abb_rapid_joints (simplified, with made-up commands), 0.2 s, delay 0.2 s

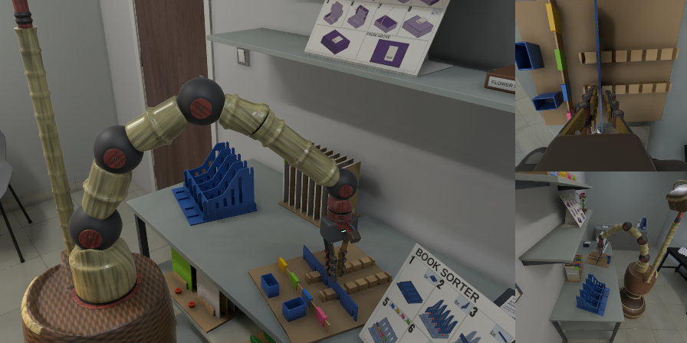R joints 21 22 28 79 0 50 -107, 625 -227 94, 1 0 -100, 100 -7 1, 14. Torso joints 120. Base. Camera -27 -1064 917, 40 81 -44, 90 -44 -1
MoveAbsJ [20.9,22.4,28.4,78.9,0.0,49.6,-106.9], v10, fine, tool0;
g_MoveTo 14.0;
Set_torso [119.5];
Set_base [0.0,0.0,0.0];

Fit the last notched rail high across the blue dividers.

MoveAbsJ [20.9,23.1,29.3,79.1,0.0,47.7,-106.8], v100, fine, tool0;
Set_base [0.0,-0.1,0.0];
